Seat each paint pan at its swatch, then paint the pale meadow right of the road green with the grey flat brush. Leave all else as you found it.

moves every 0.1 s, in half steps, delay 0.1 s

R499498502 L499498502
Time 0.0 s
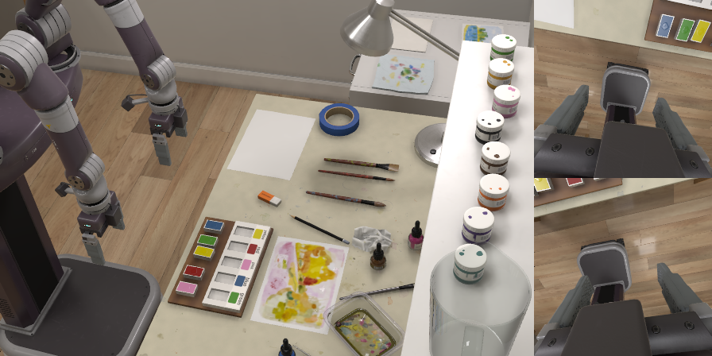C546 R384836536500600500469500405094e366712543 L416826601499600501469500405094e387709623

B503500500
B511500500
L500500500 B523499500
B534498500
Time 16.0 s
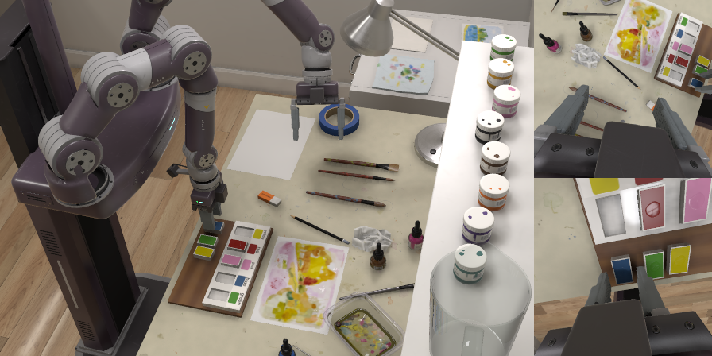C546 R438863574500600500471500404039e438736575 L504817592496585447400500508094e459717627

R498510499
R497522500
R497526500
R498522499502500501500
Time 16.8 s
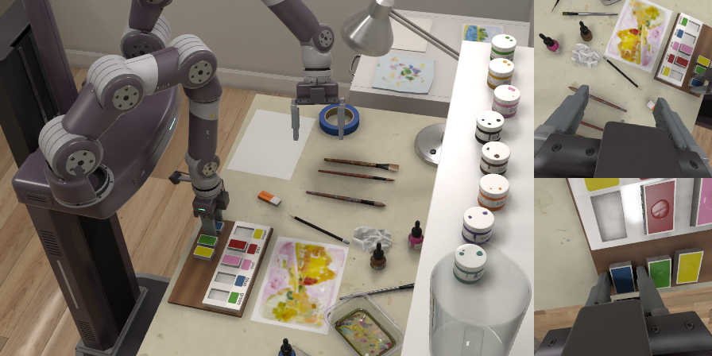C546 R438869574499600500471500404039e440742576 L504817592496585447400500508094e459717627

hold
hold
hold
R498496499500500500492
R498480499
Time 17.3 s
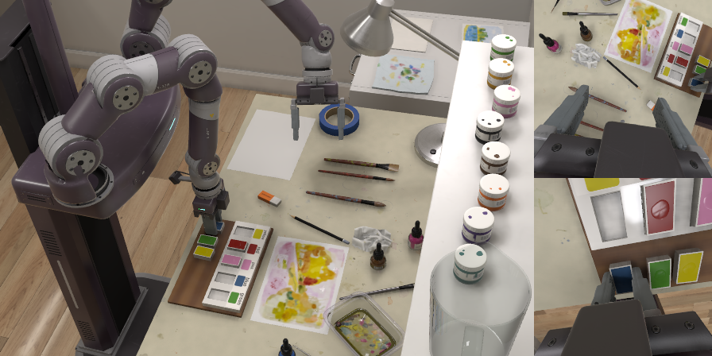C546 R438869574499600500471500404027e440742576 L504817593496585447400500508094e459717627

R499464494
R503462471
R511468442
R518482415
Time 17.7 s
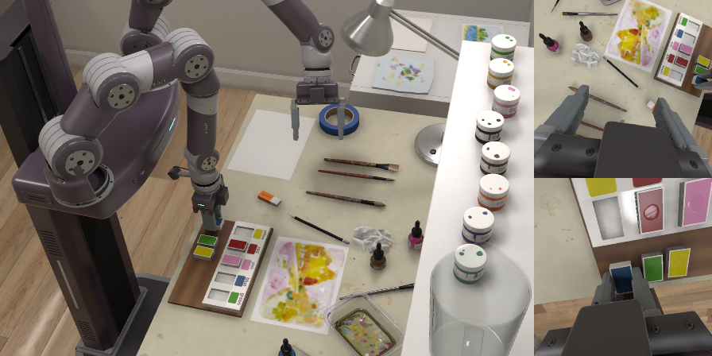C546 R439863572499600501471500404027e440736572 L504817593496585447400500508094e459717627

R519496399498500499500
R523500394
R523500394
R519502403
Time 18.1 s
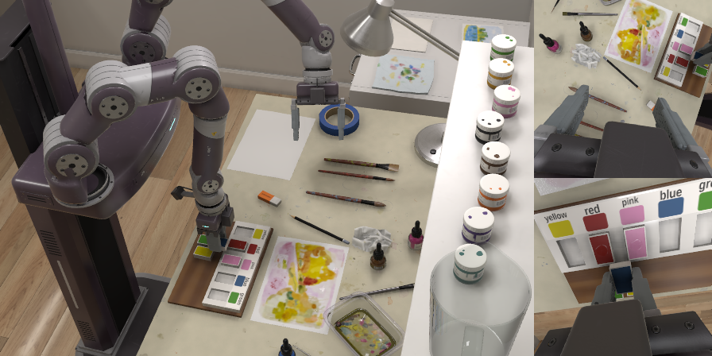C546 R443861551499600501472501404027e445734551 L504817592496585447400500508094e459717627

R514506420
R509514452
R504518481
R501512496
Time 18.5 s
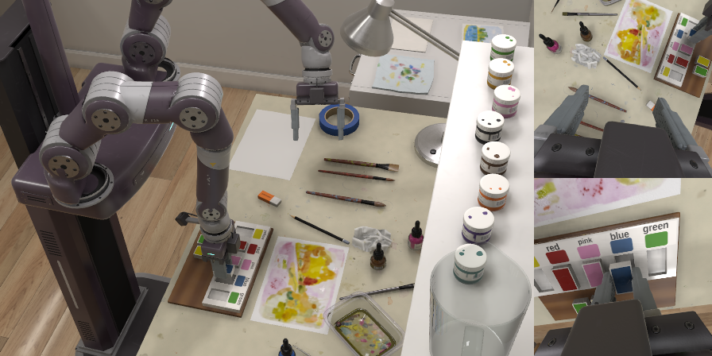C546 R446862534499600501471501404027e447736534 L504817592496585447400500508094e459717627

R500504500
hold
hold
R497502500
R496504499500502500500
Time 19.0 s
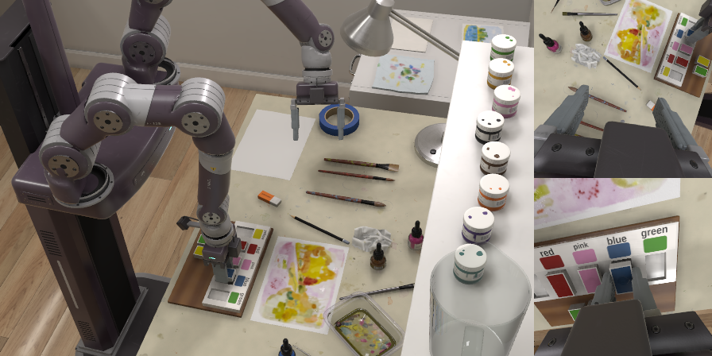C546 R447864533500600500471500404027e447737534 L504817592496585447400500508094e459717627

R496506499
R498508499
R498510499
R497510500
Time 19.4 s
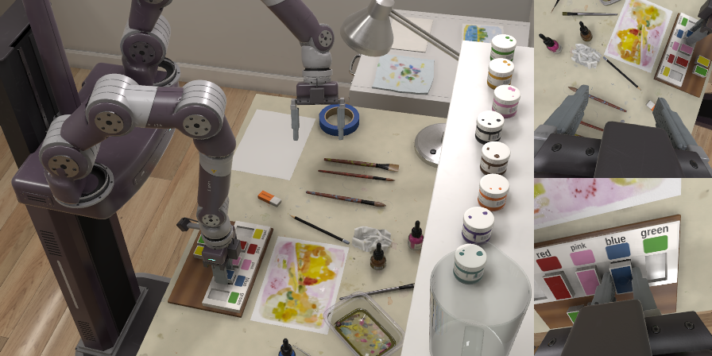C546 R446866533500600500471500404027e448739533 L504817592496585447400500508094e459717627

R497506500
R498500499500500500510
R498500499500500500509
hold
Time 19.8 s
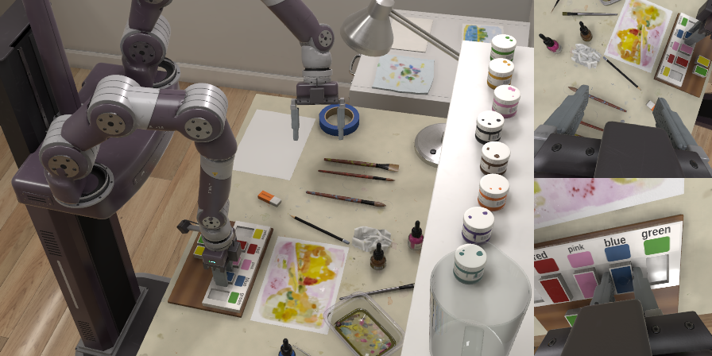C546 R446867533499600500471500404037e448741533 L504817592496585447400500508094e459717627

hold
R499496502
R499482502
R497468500500498500500
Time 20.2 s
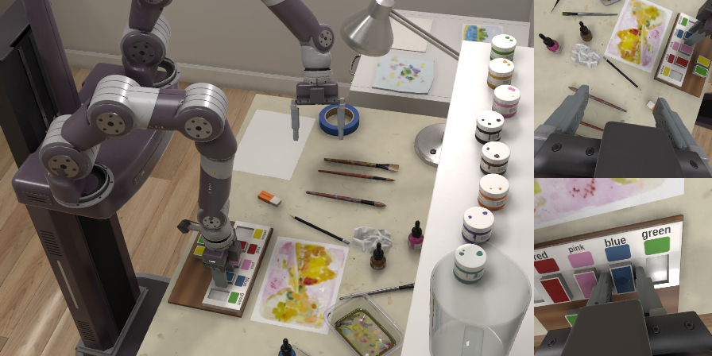C546 R446867533499600500471500404036e448740534 L504817592496585447400500508094e459717627

R495468504500488500500
R491478509500478500500
R489490512500472500500
R488498514500466500518
